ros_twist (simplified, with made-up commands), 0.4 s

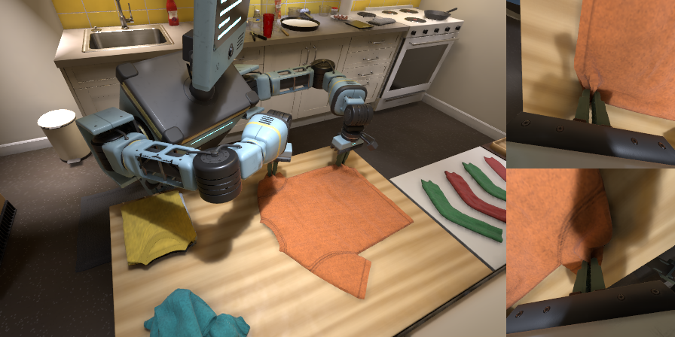R 337 131 27, 0 -1 -100, -78 -63 0, 4. L 489 362 25, -1 0 -100, -36 -93 0, 6. Base. Camera 707 -412 648, -47 56 -68, 74 67 4

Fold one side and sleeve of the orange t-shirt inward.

right_twist: {linear: {x: -0.047, y: -0.013, z: 0.006}, angular: {x: 0.00, y: 0.00, z: 0.00}}
right_gripper: {position: 0.001}
left_twist: {linear: {x: -0.051, y: -0.014, z: 0.006}, angular: {x: 0.00, y: 0.00, z: 0.00}}
left_gripper: {position: 0.008}
cmd_vel: {linear: {x: 0.000, y: 0.000}, angular: {z: 0.000}}
